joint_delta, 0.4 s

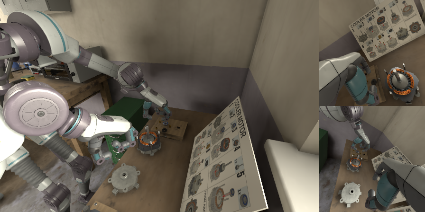R joints 76 54 -52 127 69 -69 9, 592 -107 195, 0 0 -100, 58 82 1, 21, tips 24 29 134, 25 87 136, 8 54 93. L joints 53 49 -38 130 28 -89 57, 614 201 107, -1 -2 -100, -100 -7 1, 28, tips 24 -24 135, 25 -91 136, 9 -55 93. Torso joints 458. Base. Camera 811 -359 535, -27 82 -51, 96 28 -4

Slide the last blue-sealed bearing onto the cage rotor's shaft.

R500500500500500500500501t500499500i500500499m500500500 L488491513477453432595496t500497498i501503499m500500500 B500500500
